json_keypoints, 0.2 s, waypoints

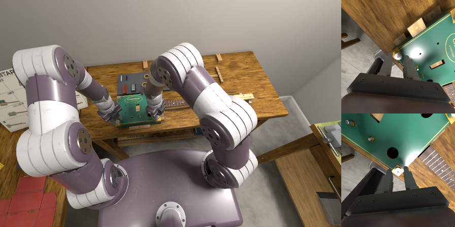R 384 13 78, -1 0 -100, 76 -64 0, 31. L 384 227 83, -1 0 -100, 67 -74 -1, 31. Base. Camera 8 -7 786, 47 -7 -88, -14 -99 0
{"right": {"points": [384.8, 13.5, 197.6, 364.7, 29.4, 77.6, 403.6, -3.5, 77.6]}, "left": {"points": [385.4, 227.4, 202.8, 401.0, 208.4, 82.6, 366.9, 246.0, 83.0]}, "base": [0.0, 0.0, 0.000]}

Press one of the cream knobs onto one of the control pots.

{"right": {"points": [383.9, 14.1, 220.9, 363.5, 29.0, 100.9, 403.6, -2.3, 101.0]}, "left": {"points": [383.9, 227.4, 223.1, 400.4, 208.3, 103.1, 366.3, 245.8, 103.1]}}
